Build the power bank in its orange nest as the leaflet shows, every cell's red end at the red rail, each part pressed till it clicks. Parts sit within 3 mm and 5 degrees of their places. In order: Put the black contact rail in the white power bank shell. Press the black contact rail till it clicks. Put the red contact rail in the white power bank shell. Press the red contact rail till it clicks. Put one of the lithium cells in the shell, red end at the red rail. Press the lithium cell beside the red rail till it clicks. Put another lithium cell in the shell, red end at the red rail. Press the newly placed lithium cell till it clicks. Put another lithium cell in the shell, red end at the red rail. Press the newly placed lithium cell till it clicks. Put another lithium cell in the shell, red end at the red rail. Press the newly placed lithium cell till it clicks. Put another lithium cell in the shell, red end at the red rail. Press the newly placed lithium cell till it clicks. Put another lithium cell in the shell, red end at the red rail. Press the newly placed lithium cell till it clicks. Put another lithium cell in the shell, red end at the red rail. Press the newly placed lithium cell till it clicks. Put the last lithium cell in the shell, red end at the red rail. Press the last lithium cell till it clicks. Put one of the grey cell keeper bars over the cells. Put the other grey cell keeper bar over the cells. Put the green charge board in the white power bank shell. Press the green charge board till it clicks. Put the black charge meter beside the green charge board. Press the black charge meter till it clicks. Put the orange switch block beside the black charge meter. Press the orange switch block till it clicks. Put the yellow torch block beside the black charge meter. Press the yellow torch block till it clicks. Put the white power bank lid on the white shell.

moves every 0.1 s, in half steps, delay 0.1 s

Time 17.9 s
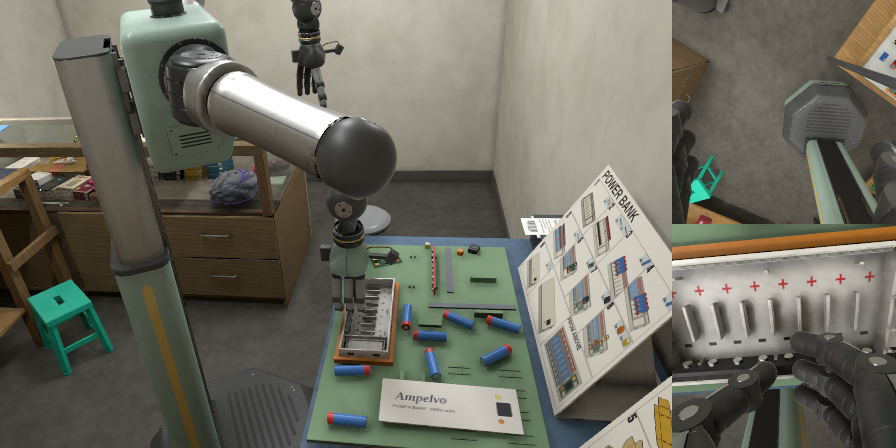C530 R497673466499600500485500401011t500485644i523514646m500514646r477514646e502566401 L478610618499600500533500406126t500576645i523426647m500426647r477426647e415506644

R527464513499530502500t500497502
R550460525500550504500t500499501
R568472533499568506500
R575480537498576508500t500501499
R577484538498576508500
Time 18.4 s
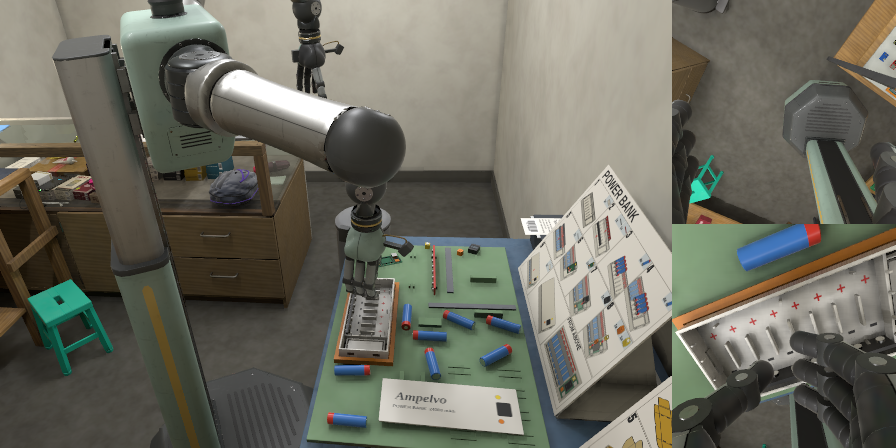C530 R508666471497600501452499413013t500483646i523514646m500514647r477514646e506563404 L478610618499600500533500406126t500576645i523426647m500426647r477426647e415506644

R578490536496578507500e538492546
R576496535496578507500e540492552
R576502535494576506500
R578506536493576508500
R572510535493572508500
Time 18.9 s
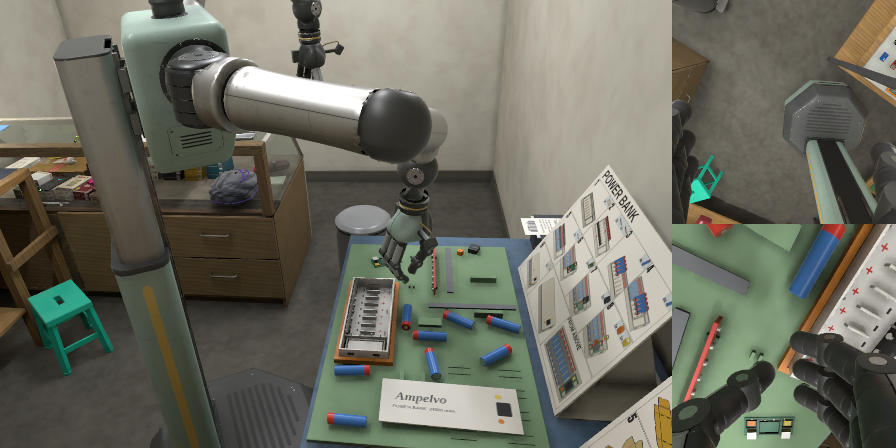C530 R527664480491600502409492460012t500484645i523514646m500514647r477514646e515562416 L478610618499600500533500406126t500576645i523426647m500426647r477426647e415506644

R563510530493564505500
R544508520495546502500
R527504513497528501500
R511502504498514499500
hold
